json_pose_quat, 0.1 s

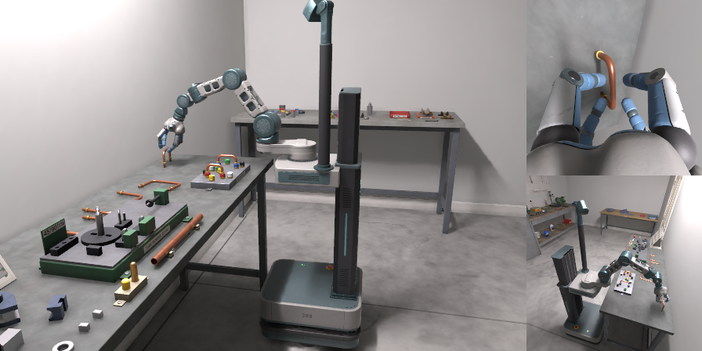R 764 3 99, 44 6 -90, 72 -62 32, 47, tips 0 -33 158, 33 0 158, 0 33 158, -32 0 158. Base. Camera -234 2033 606, 22 -93 -29, -97 -23 -2
{"arm": {"position": [0.764, 0.003, 0.099], "rotation": [0.075, 0.873, 0.430, 0.217], "gripper": 0.047, "thumb": [0.000, -0.033, 0.158], "index": [0.033, 0.000, 0.158], "middle": [0.000, 0.033, 0.158], "ring": [-0.032, 0.000, 0.158]}, "base": [0.000, 0.000, 0.000]}

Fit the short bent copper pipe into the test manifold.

{"arm": {"position": [0.767, 0.004, 0.094], "rotation": [0.049, 0.887, 0.436, 0.144], "gripper": 0.046}}
